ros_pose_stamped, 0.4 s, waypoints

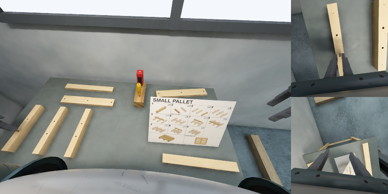R 423 -542 279, 0 0 -100, -91 40 0, 76. L 294 802 85, 0 0 -100, 0 -100 0, 16. Base. Head 5 54. Camera 125 7 725, 59 5 -81, 9 -100 0
right_pose: {position: {x: 0.4232, y: -0.5416, z: 0.2791}, orientation: {x: -0.545, y: 0.838, z: -0.001, w: 0.001}}
right_gripper: {position: 0.0764}
left_pose: {position: {x: 0.2936, y: 0.8015, z: 0.0849}, orientation: {x: -1.000, y: 0.000, z: -0.001, w: 0.001}}
left_gripper: {position: 0.0163}
base: {forward: 0.0000, left: 0.0000, turn_left: 0.000}
head: {pan: 0.087, tilt: 0.939}

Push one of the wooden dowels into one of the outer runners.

right_pose: {position: {x: 0.4234, y: -0.5416, z: 0.2790}, orientation: {x: -0.545, y: 0.838, z: 0.000, w: 0.002}}
left_pose: {position: {x: 0.2934, y: 0.8132, z: 0.0761}, orientation: {x: -1.000, y: 0.000, z: -0.001, w: 0.000}}
base: {forward: 0.0001, left: -0.0001, turn_left: 0.000}
